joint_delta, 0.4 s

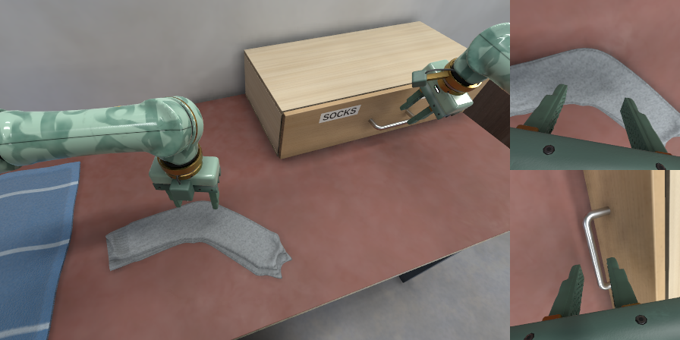R joints 73 46 -55 67 96 -90 -69, 650 -382 129, 35 12 -93, 88 31 37, 30. L joints 84 35 -91 113 108 -105 109, 423 120 83, 1 0 -100, -5 -100 0, 66. Torso joints 303. Base. Head 0 52. Camera 155 0 532, 62 0 -79, 0 -100 0

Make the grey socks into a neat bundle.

R500500500501500500501500 L437487492458420540454500 B500500500
